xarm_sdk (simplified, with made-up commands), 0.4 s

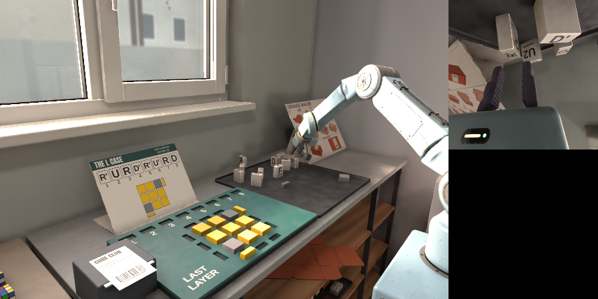R 716 -365 79, 57 -25 -78, 40 92 0, 29. Camera 40 817 445, 65 -71 -26, -73 -68 1
arm.set_servo_cartesian([716.2, -365.2, 78.9, -180.0, 38.3, 156.7])
arm.set_gripper_position(341)

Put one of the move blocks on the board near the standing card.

arm.set_servo_cartesian([715.2, -366.2, 58.3, -179.5, 37.7, 157.0])
